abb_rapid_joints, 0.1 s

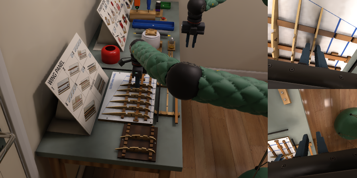R joints 117 56 -109 120 -76 85 -41, 658 -259 168, 0 1 -100, -98 -21 0, 21. L joints 103 17 -115 82 105 -72 72, 868 -29 19, 0 1 -100, 21 -98 -1, 14. Torso joints 501. Camera 535 1076 878, 24 -75 -61, -95 -32 2
T_ROB_R: MoveAbsJ [116.6,56.5,-109.5,119.9,-76.4,85.0,-41.4], vmax, fine, tool0;
T_ROB_R: g_MoveTo 20.8;
T_ROB_L: MoveAbsJ [103.1,16.9,-114.5,82.1,105.3,-71.8,71.9], vmax, fine, tool0;
T_ROB_L: g_MoveTo 13.8;
Set_torso [501.4];

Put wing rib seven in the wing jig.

T_ROB_L: MoveAbsJ [104.7,17.3,-114.2,82.5,106.5,-72.8,71.6], vmax, fine, tool0;
